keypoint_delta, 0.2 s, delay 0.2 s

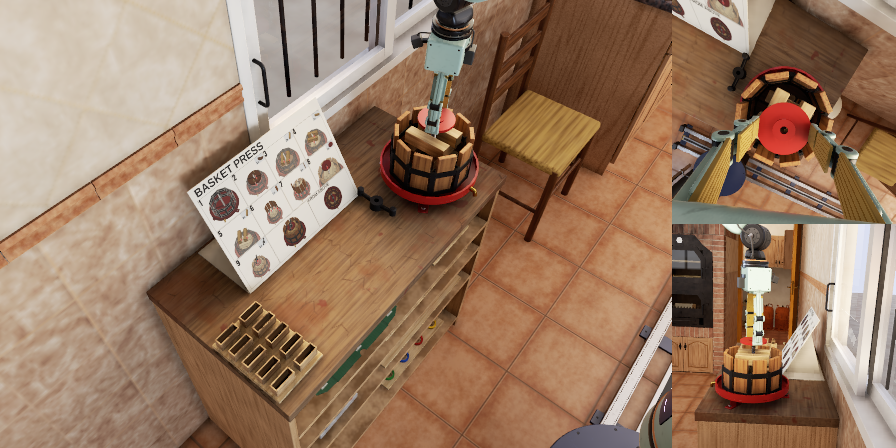R 250 961 1128, 0 100 0, 34 0 94, 88. Camera 2051, -1 78 63, 100 1 0

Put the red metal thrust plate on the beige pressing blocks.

R499522499503501509497501492
